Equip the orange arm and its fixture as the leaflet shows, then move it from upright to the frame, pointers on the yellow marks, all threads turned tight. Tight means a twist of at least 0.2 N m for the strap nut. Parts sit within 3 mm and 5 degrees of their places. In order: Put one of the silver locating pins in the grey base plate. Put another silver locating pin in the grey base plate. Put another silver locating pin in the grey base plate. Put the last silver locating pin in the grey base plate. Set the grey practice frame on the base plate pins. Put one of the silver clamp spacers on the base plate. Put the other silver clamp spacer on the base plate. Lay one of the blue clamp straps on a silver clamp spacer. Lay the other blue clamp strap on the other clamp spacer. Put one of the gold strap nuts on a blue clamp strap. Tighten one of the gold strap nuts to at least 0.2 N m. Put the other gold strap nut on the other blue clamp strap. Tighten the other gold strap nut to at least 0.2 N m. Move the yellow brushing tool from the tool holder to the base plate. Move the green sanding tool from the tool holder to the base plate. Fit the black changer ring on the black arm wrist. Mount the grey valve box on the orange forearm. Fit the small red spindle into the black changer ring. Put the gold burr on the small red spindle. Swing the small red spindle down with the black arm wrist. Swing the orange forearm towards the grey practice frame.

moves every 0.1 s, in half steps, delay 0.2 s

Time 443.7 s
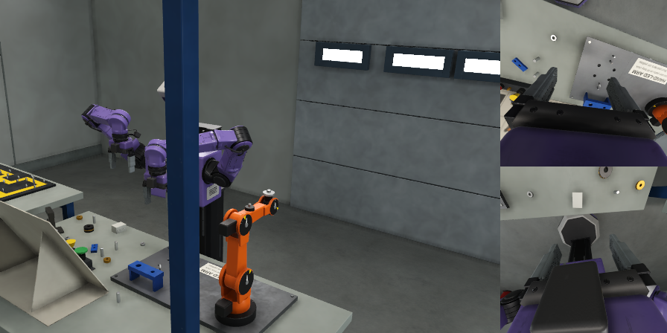C518 R366665735500600500411500546094e316621802 L418679670500600500589500454094e493620707

hold
R500496500 L500496500
R500488500e500488500 L500488500e500488500
R500474500e500474500 L500474500e500472500
R500458500e500458500 L500458500e500458500
R499446502e502450501 L500446500e499450502
R500438500e504446502 L500438500e498446504
R500442500e504446502 L499442502e499448502
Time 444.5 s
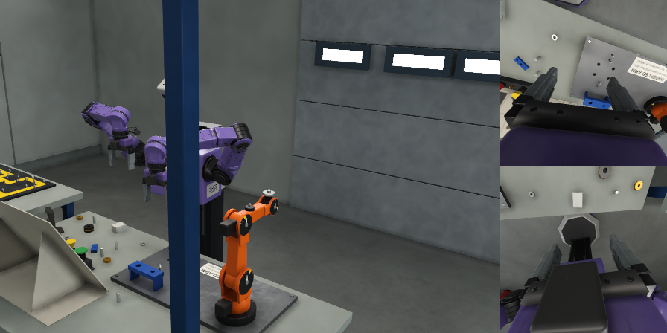C518 R366660735500600500411500546094e317615802 L418674670500600500589500454094e493613707

R500448500e502448501 L500448500e500450500
R500452500e500450500 L500452500e500450500
R500450500e500450500 L500450500e500450500
R500450500e500450500 L500450500e500450500
R500450500e500450500 L502448501e500450500
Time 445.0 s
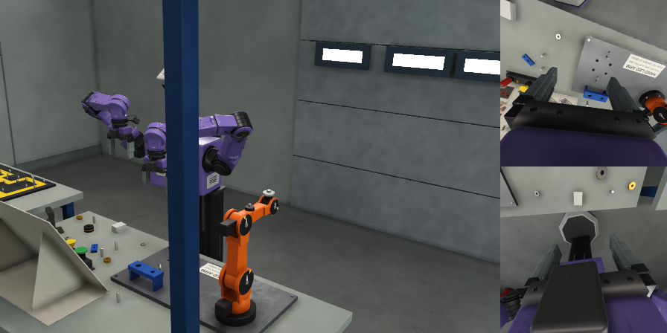C518 R366647735500600500411500546094e317603802 L418661670500600500589500454094e493602708

R502450501e500450500 L502450501e500450500
R500452500e498452499 L500452500e500450500
R500452500e500452500 L500452500e500450500
R500452500e500452500 L500452500e500452500
R500452500e500452500 L500452500e500452500
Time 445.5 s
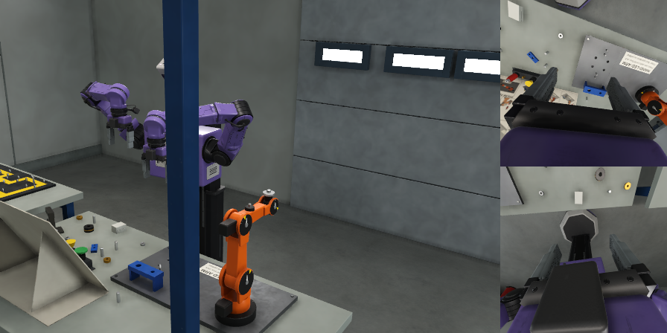C518 R366636735500600500411500546094e317592802 L418650670500600500589500454094e493590708

R500452500e500452500 L500452500e501452498
R500458500e496454498 L500458500e502454496
R500470500e494462498 L500470500e502460496
R500484500 L500484500e502476496
hold
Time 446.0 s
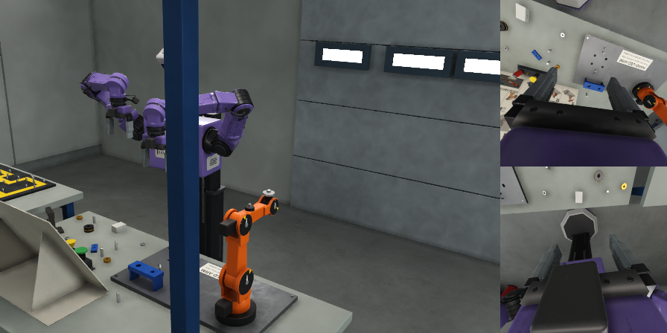C518 R366625735500600500411500546094e317581802 L418639670500600500589500454094e493580707

hold
hold
B501500497
B503500488
B505500474
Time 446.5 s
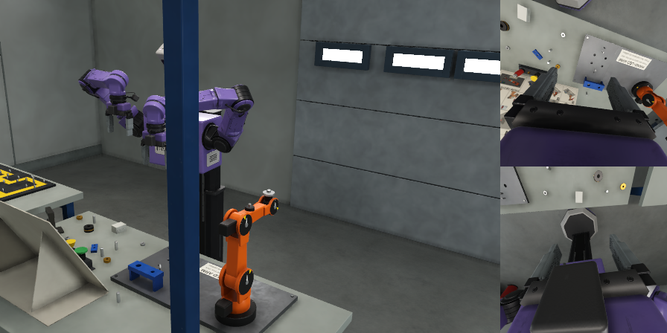C518 R366624735500600500411500546094e316580802 L418638670500600500589500454094e493579707

R497500501 L496500500 B508500458
B511499445
R495500502 L493500501 B514499434
B516499427
R497500501 B517499423
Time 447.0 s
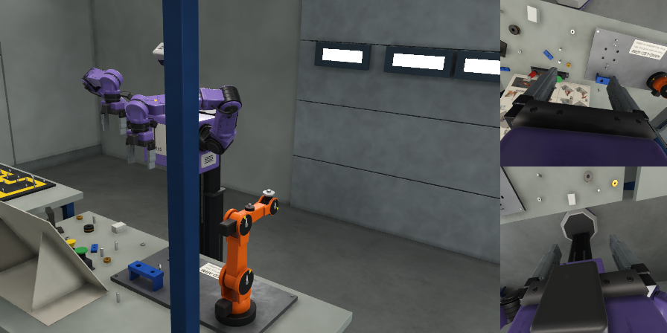C518 R355624742500600500419500559094e316580816 L396638670500600500581500441094e476579695

B517499422
B516499424
B515499429
B513499438
B511499450
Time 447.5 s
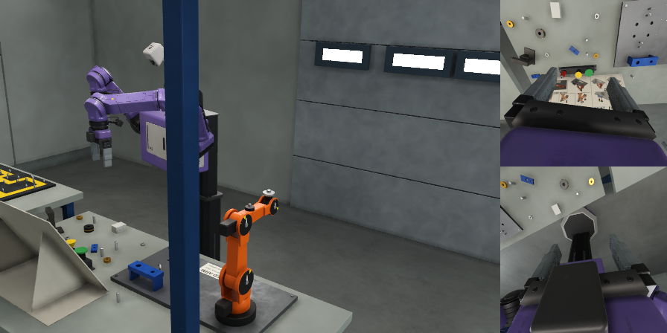C518 R337624757500600500438500578094e320580839 L358638676500600500562500422094e441579679

B508500463
B505500478
R503498497 L505500498
hold
hold
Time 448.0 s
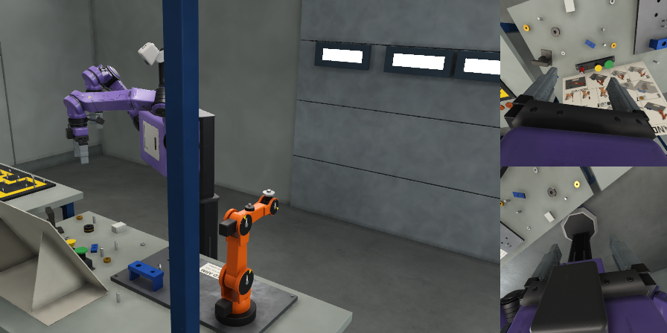C518 R331624765500600500447500585094e323580848 L342638683500600500553500415094e426579676

R503500499
hold
hold
hold
hold
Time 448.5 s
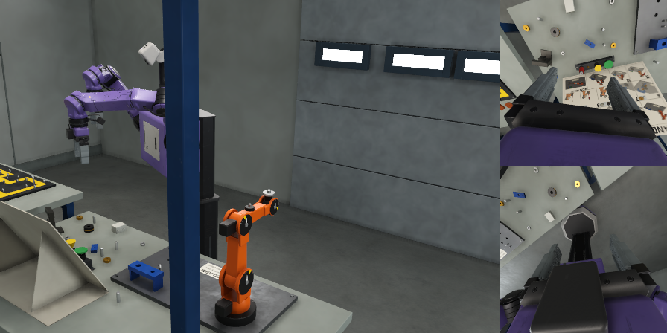C518 R332624765500600500447500585094e323580848 L343638682500600500553500415094e426579676

L488496514500514500500
L470498531500532500500
L453520556500556500500
L444552572500572500500e434526497
L447578582500582500500e428538490
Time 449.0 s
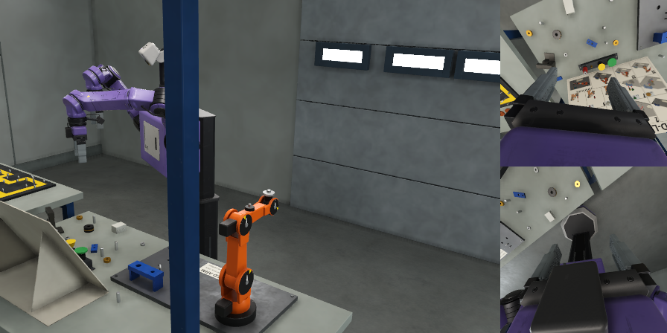C518 R332624764500600500447500585094e323580848 L340638685500600500542500409094e424579676

L455590583500584500460e429544488
L465596581501584503460e433546490
L473600582501584503460e436550493
L479604582501586503475e437556496
L484604580502586501500e436560498
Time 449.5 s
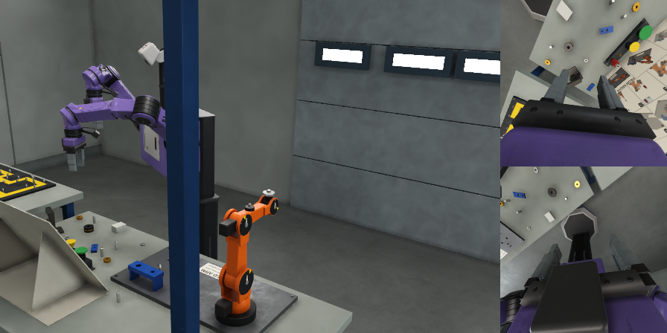C518 R332624765500600500447500585094e323580848 L329658705501600500475500403046e405588675

L490606578502586501500e437564500
L495608576499584502500e440566504
L499610575501584503500e443570507
L505610573501584503500e446574510
L510612571502586501500e450578512
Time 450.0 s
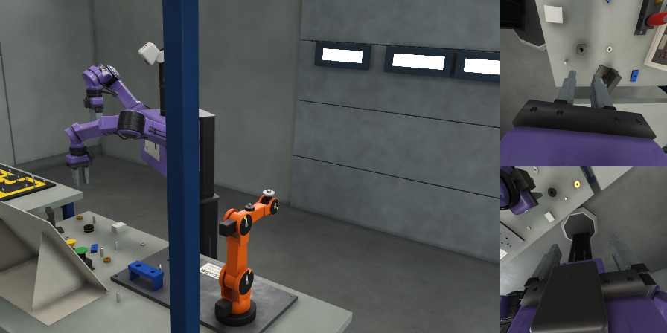C518 R332624765500600500447500585094e323580848 L326682722501600500420500439030e391603676

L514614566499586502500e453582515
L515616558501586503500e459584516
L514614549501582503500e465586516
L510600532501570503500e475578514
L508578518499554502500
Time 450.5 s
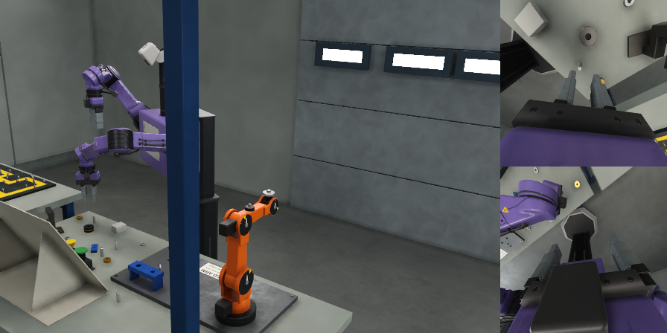C518 R332624765500600500447500585094e323580848 L328705736501600500400501495030e382617678

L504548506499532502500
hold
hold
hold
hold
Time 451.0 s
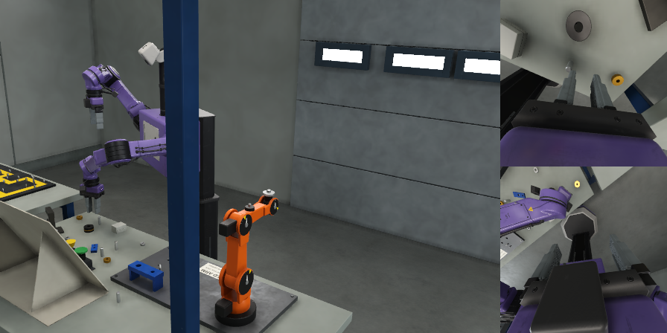C518 R332624765500600500447500585094e323580848 L330718739500600500404500526030e378629681

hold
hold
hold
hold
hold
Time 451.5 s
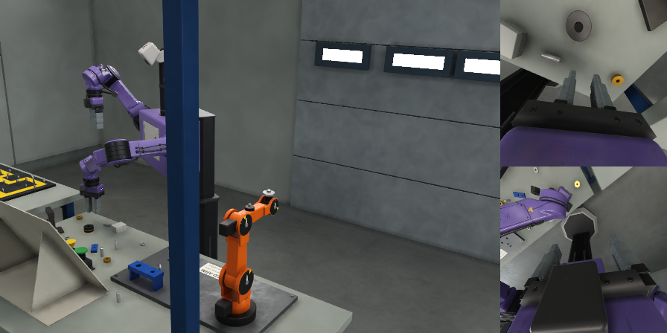C518 R332624765500600500447500585094e323580848 L330718739500600500403500526030e379628680

B496500502
B486500507
B470500515
B456499523
L509494504 B445498529
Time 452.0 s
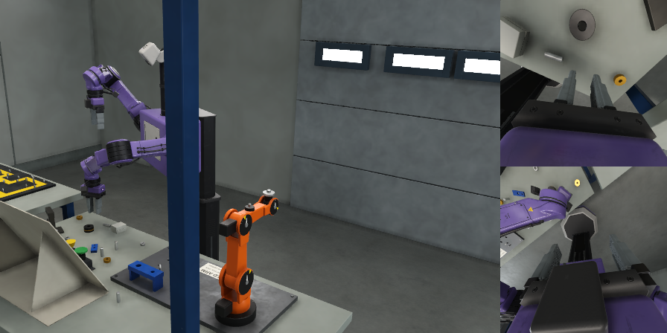C518 R335625765501600500446500584094e327580849 L334719740501600500403500524030e385628683

L508496501 B440498531
B439498529
B445499526
B455499522
B469499515
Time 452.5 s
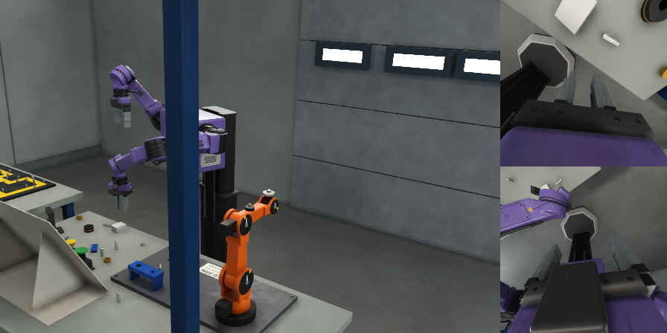C518 R363624774500600500437500578094e345580856 L364718749500600500401500514030e419628696

L494502498 B485500508
hold
hold
hold
hold
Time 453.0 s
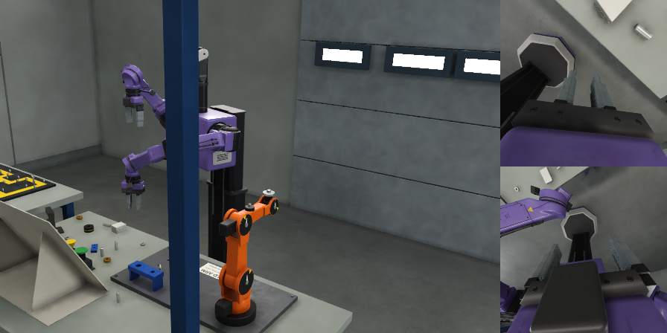C518 R370624777500600500435500576094e350580858 L372719751500600500401500512030e429628701

hold
hold
hold
hold
hold
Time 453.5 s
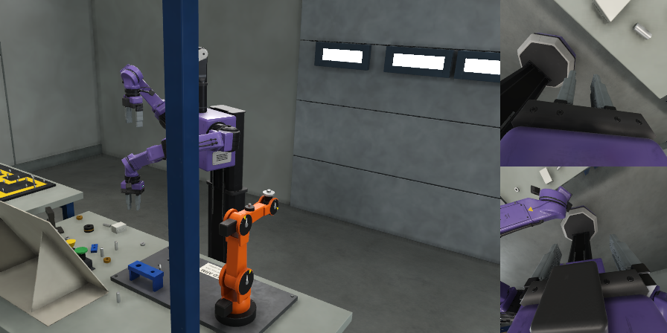C518 R370624777500600500435500576094e350580858 L372718751500600500401500512030e429628701

hold
L498486499509486499500
L490476494520468499500
L474470479533446503500
L459476464543430507500e553524455
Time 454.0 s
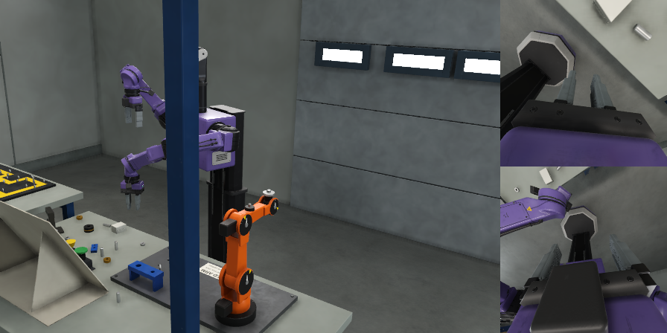C518 R370624777500600500435500576094e349580858 L371717751500600505400500504030e430628699

L445488449547420511500e563538452
L437500442548418515500e560546460
L434512439545418523500e560544464
L434522440542416530500e558544470
L438530445538416535500e556546475
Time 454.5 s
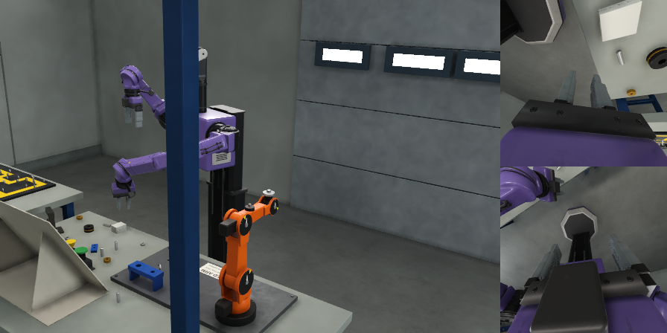C518 R370624777500600500435500576094e349579858 L359714741479592533415500447030e442635690

L447532450532418539500e546536482
L464534466524432536500e537536489
L480530485518448531500
L492518499509470519500
L497508501
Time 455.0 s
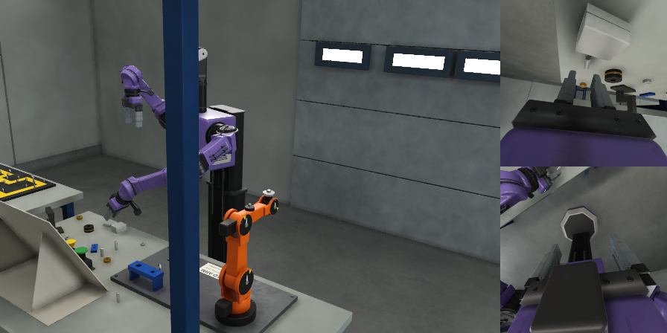C518 R370624777500600500435500576094e349580858 L349721731439574528458500409030e452644686

hold
hold
hold
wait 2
L499516502
L499530502502500501500
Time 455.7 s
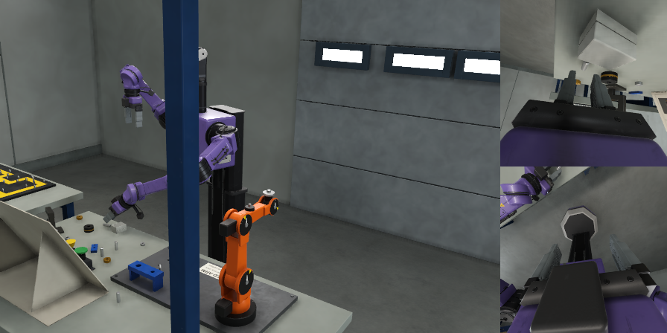C518 R370624777500600500435500576094e349580858 L348722731434571526463500407030e454647686

L499540502
L500534500
L500522500
hold
hold
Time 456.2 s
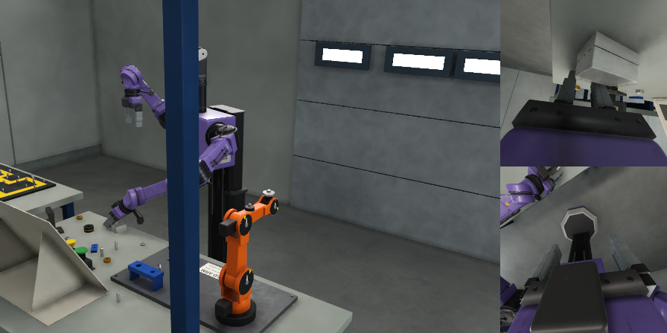C518 R370624777500600500435500576094e349580858 L348729731434571526463501407030e453651688

hold
L500500500500500500470
hold
hold
hold
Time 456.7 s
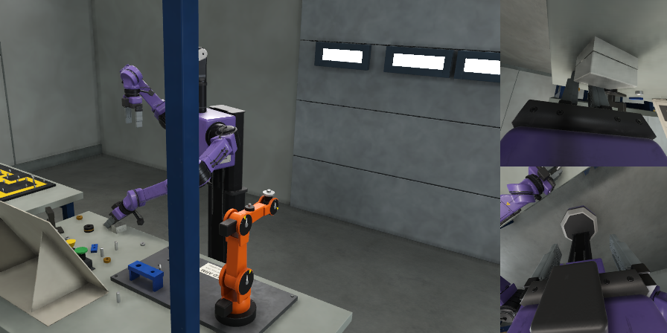C518 R370624777500600500435500576094e349580858 L348729731434570526463500407010e453651688

L500496500
L503474499
L513446495499500497500
L540426482497500492500
L570424471493500484500
L596436455489500474500
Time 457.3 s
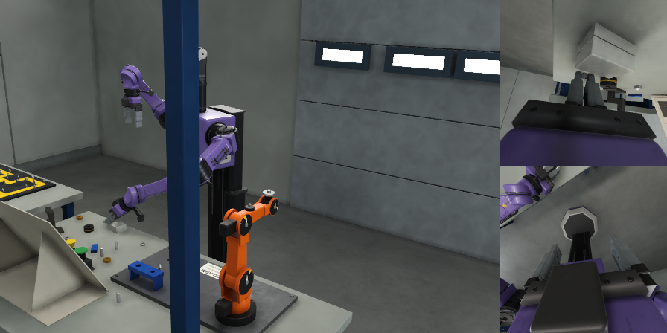C518 R370624777500600500435500576094e349580858 L351722730435572525464500407010e455645685

L608448447487502464500e566420477
Re500500500 L614462439485502457500e564430485
L615468435484502455500e562442491
L616474429484500455500e562452495
L617476425482500454500e556458499
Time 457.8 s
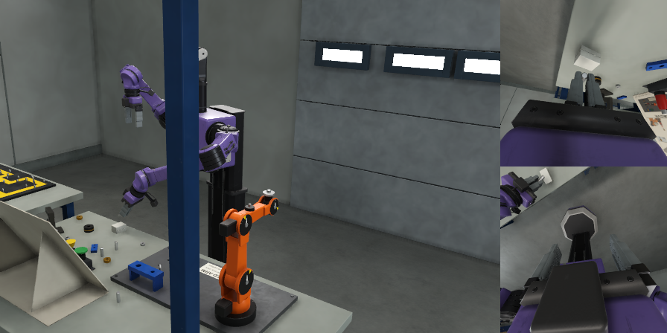C518 R370624777500600500435500576094e349580858 L374710718455588518463500407010e471629680

L614480421482500454500e551468502
L613482419482500454500
L611486414484500455500
L609488408484500455500
L606490405484500455500
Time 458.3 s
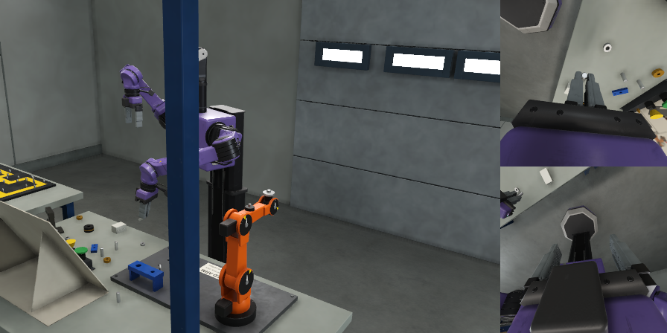C518 R370624777500600500435500576094e349580858 L399705700486599505464500407010e483621681

L603492402481500456500e522488505
L598496398481500456500e512496503
L595498394481500456500e504498502
L590502390482500454500e489494500
L587506389482500454500e481494499
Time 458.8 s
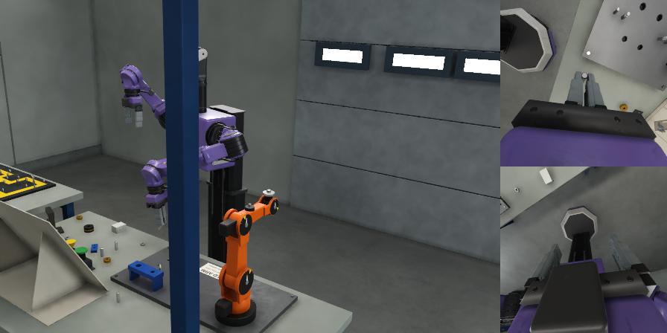C518 R370624777500600500435500576094e349580858 L422704678519598493464500407010e489619682

L579514387481500456500e471500497
L572524387481500456500e457508495
L559542392481500456500e438520494
L548556403483502456500
L529564434485502463500
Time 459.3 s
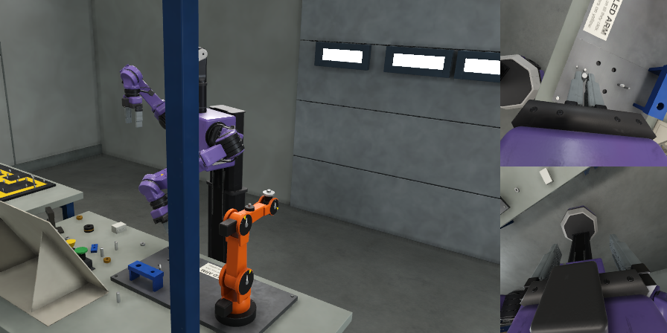C518 R370624777500600500435500576094e349580858 L438707656548586482464501407010e485619681

L517560464487502473500
L505540487491502485500
L503518497
hold
hold
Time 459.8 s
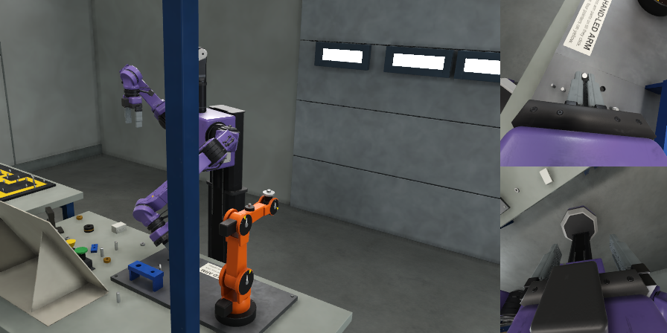C518 R370624777500600500435500576094e349580858 L443719645566571475464500407010e469626681

hold
hold
hold
hold
L500500500
L501504498
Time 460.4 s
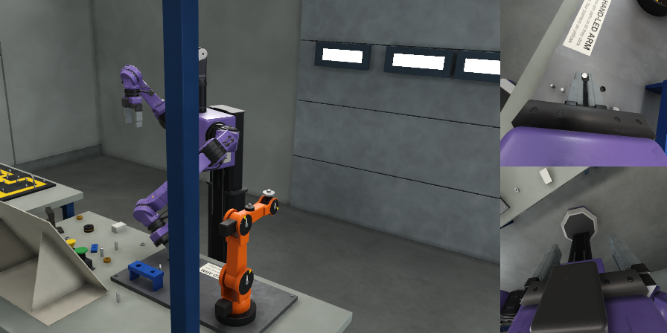C518 R370624777500600500435500576094e349580858 L443719645566571474463500407010e468626681

L500508496
L500512496
L499512497
L501514498
L500514500
L500500500
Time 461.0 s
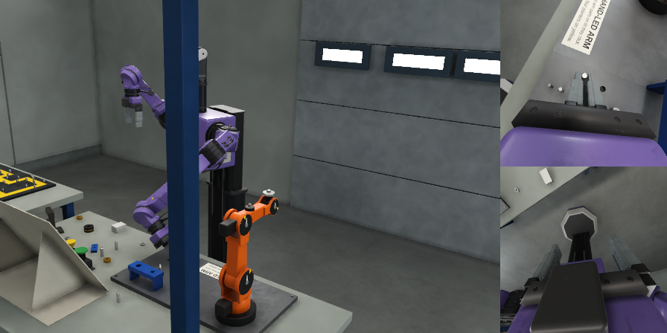C518 R370624777500600500435500576094e349580858 L443721644566571474463500407010e467628681

hold
L501492498
hold
hold
hold
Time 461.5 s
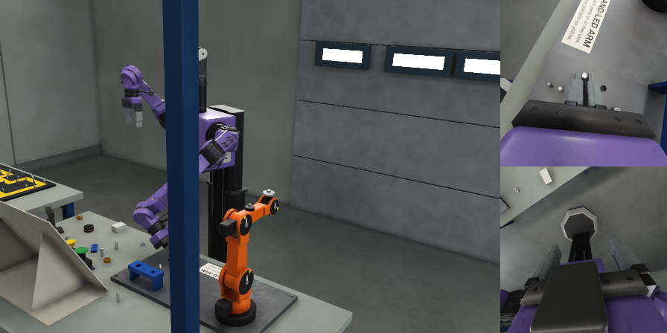C518 R370624777500600500435500576094e349580858 L443721644565571474463500407010e467628681

hold
L500504500
L500508500
L500512500
L500516500
L501518498
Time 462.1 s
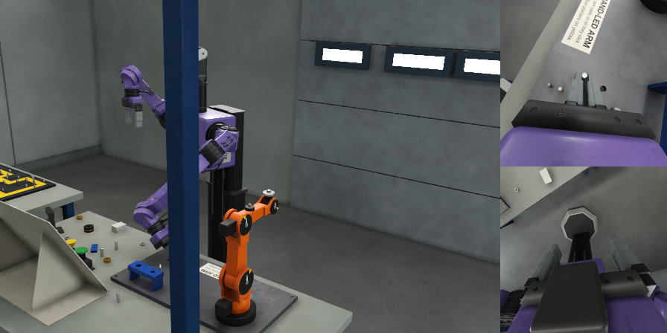C518 R370624777500600500435500576094e349580858 L443722644566571474463500407010e467628681

L501514498
L501512498500500500500
L500498500
hold
hold
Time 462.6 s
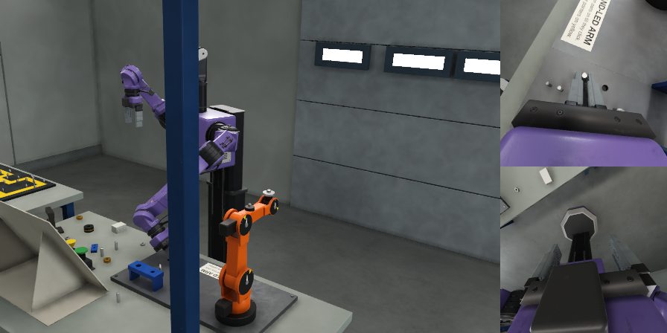C518 R370624778500600500435500576094e349580858 L443724644566570474463500407010e465630681

hold
hold
hold
L501502498
L501508498
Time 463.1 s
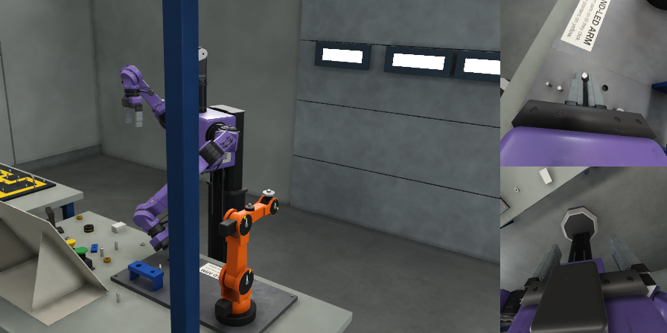C518 R370624777500600500435500576094e349580858 L443723644566571474463500407010e466629681

L501510498
hold
L500500500
hold
hold
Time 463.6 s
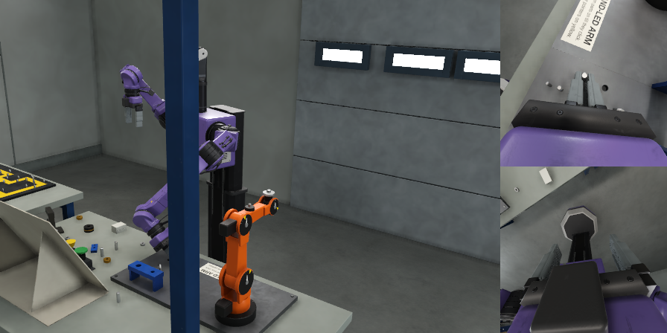C518 R370624778500600500435500576094e349580858 L443724644566570474463500407010e465629681

hold
hold
hold
L501500498500500500516
hold
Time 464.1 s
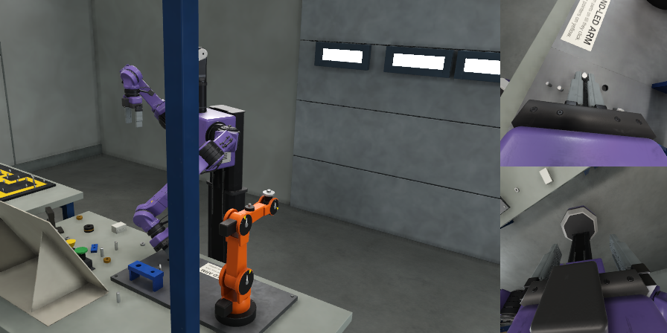C518 R370624777500600500435500576094e349580858 L443724644566571474463500407010e466629681

hold
L502500501
L499490502
L499460502
L484434507501504503500
L450428521503514508500e510456502
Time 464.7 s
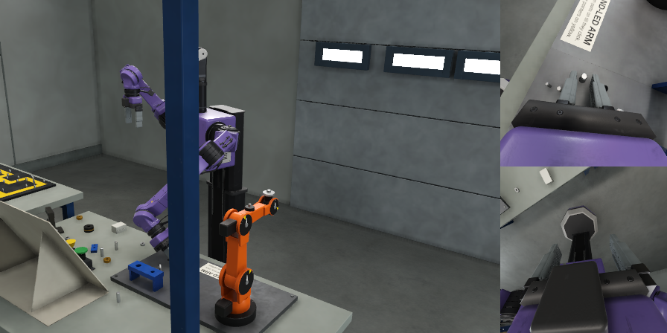C518 R370624777500600500435500576094e349580858 L443723644566571474463500407026e466628681

L413440538507528514500e498466504
L383460549514544523500e498476504
L370476553521556528504e501484503
L368488554526564532500e504498500
L369494556528566531500e498506499
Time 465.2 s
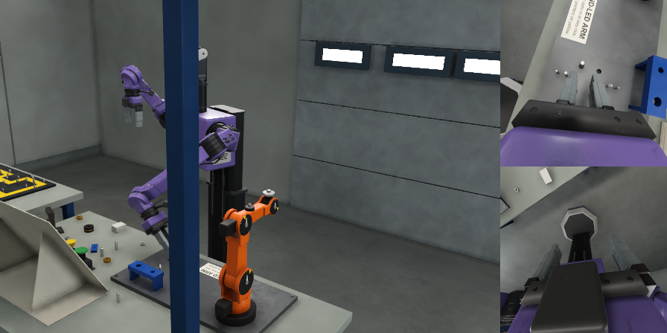C518 R370624777500600500435500576094e349580858 L427710651552579467446500416027e468620682

L368500558532568528500e489514500
L367504562535568525500e478518502
L368508565537568520500e468526504
L369514565539568516500e456534508
L376524566540566512500e443544513
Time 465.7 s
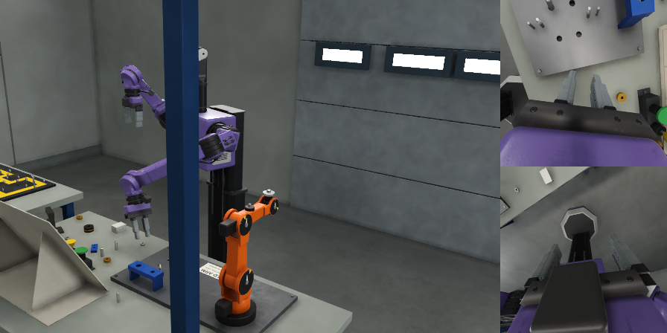C518 R370624777500600500435500576094e349580858 L398709664517594471411501454030e464623682

L390532558541564510500e439550516
L421544545534552507500e447552517
L452546528526538504500e466550514
L479534513514522503500e482530508
L494516504e495512502
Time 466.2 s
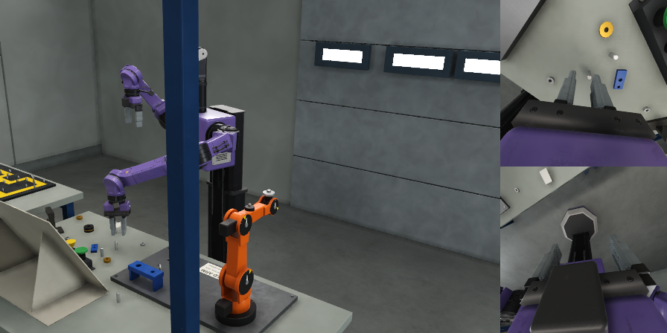C518 R370624777500600500435500576094e349580858 L375714676502600494400502497030e453631685

Le503500499
hold
hold
hold
hold
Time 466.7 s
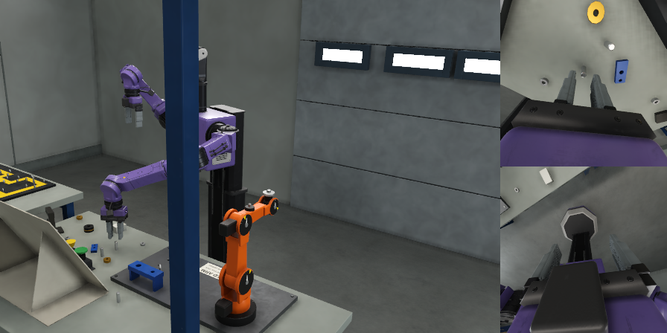C518 R370624777500600500435500576094e349579858 L372718677500600500400500506030e451635686

L500520500501500498500
L500538500
L500548500
L498540499
L500526500
hold
